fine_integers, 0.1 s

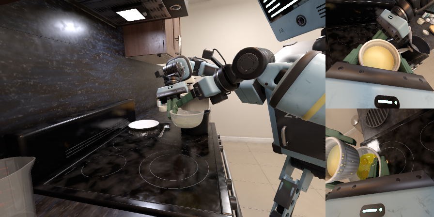R 539 -255 178, 41 55 -73, 62 -76 -22, 7. L 503 -200 229, 16 -87 -47, -98 -19 1, 89. Camera 831 193 304, -48 -86 -19, -86 50 -5
53936,-25537,17764,-24639,-7626,-8317,731,50320,-19961,22882,17312,-14239,10282,8878

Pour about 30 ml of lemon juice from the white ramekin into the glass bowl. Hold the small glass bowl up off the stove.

53891,-25541,17846,-24616,-7600,-8303,35,50284,-19931,22957,17310,-14240,10286,7907
